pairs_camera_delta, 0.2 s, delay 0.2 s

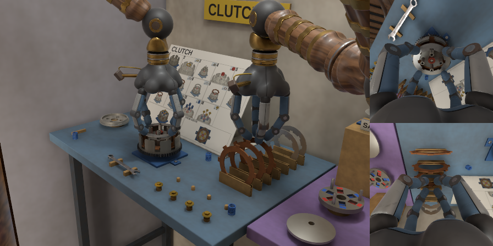R 185 27 924, -1 93 36, 4 -36 93, 25, tips 0 -23 179, 22 0 179, 0 22 179, -22 0 179. L -74 4 1050, -1 93 36, -69 -27 67, 84, tips 0 50 178, 53 1 179, 0 -53 179, -54 1 179. Base. Camera 1307, 1 -93 -36

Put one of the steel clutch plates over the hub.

R: position x=-1 y=+14 z=+5 rotation rx=+0.1 ry=+0.0 rz=-0.1 grip=+1 thumb thumb_x=+0 thumb_y=+0 thumb_z=+0 index index_x=+0 index_y=+0 index_z=-1 middle middle_x=+0 middle_y=-1 middle_z=+0 ring ring_x=+0 ring_y=+0 ring_z=-1 | L: position x=+0 y=+15 z=+6 rotation rx=+0.1 ry=+0.0 rz=-0.1 grip=-15 thumb thumb_x=+0 thumb_y=-18 thumb_z=-7 index index_x=-28 index_y=-1 index_z=-10 middle middle_x=+0 middle_y=+29 middle_z=-11 ring ring_x=+30 ring_y=-1 ring_z=-11
